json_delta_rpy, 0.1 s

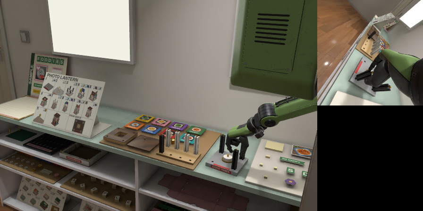R 252 -375 103, 1 -18 -98, 100 3 1, 15, tips 15 26 124, 15 68 126, 6 43 73, -10 40 66. Base. Camera -119 638 685, 57 -75 -35, -79 -61 1

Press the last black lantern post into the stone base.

{"arm": {"position": {"x": -0.2, "y": -4.5, "z": 9.7}, "rotation": {"roll": 0.1, "pitch": 0.6, "yaw": -0.5}, "grip": 0.16, "index": {"index_x": 0.2, "index_y": 0.5, "index_z": -1.0}}}
